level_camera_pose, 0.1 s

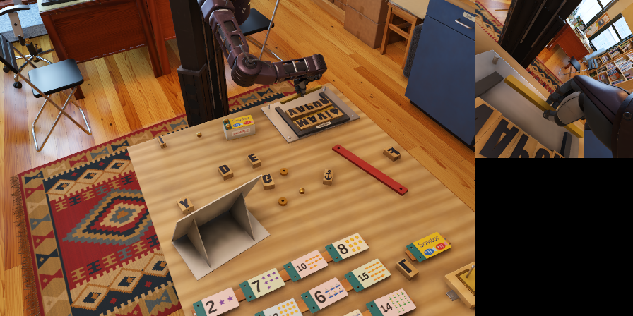R 185 951 1335, 7 100 4, -39 0 92, 7, tips 13 26 104, 20 46 106, 5 46 105, -9 36 47, -18 35 43. Base. Camera 1005, -5 70 72, 100 7 0
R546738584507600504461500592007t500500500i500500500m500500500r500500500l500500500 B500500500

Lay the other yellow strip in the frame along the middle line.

R546739584508600504460500592000t503516495i498491497m500494497
